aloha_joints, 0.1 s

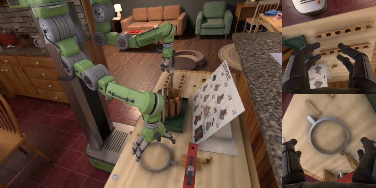R joints 20 13 54 27 142 115 77, 565 -371 80, 0 0 -100, 70 71 0, 126, tips 18 -89 138, 18 88 138, -18 88 138, -18 -88 138. L joints 0 -20 89 40 54 -140 -49, 497 197 175, 0 -1 -100, 21 98 -1, 46, tips 18 31 147, 18 -31 147, -18 -31 147, -18 31 146. Torso joints 740. Base. Camera 716 -755 668, -35 74 -58, 93 35 -11
[0.003, -0.342, 1.552, 0.691, 0.943, -2.437, -0.847, 0.36, 0.018, 0.031, 0.147, 0.018, -0.031, 0.147, -0.018, -0.031, 0.147, -0.018, 0.031, 0.146, 0.343, 0.225, 0.934, 0.478, 2.475, 2.005, 1.340, 1.00, 0.018, -0.089, 0.138, 0.018, 0.088, 0.138, -0.018, 0.088, 0.138, -0.018, -0.088, 0.138, 0.740, 0.000, 0.000, 0.000]

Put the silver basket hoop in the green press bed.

[0.001, -0.342, 1.552, 0.691, 0.942, -2.437, -0.845, 0.36, 0.018, 0.031, 0.147, 0.018, -0.031, 0.147, -0.018, -0.031, 0.146, -0.018, 0.031, 0.146, 0.345, 0.241, 0.895, 0.479, 2.491, 1.975, 1.363, 1.00, 0.018, -0.088, 0.138, 0.018, 0.088, 0.138, -0.018, 0.088, 0.138, -0.018, -0.088, 0.138, 0.740, 0.000, 0.000, 0.000]
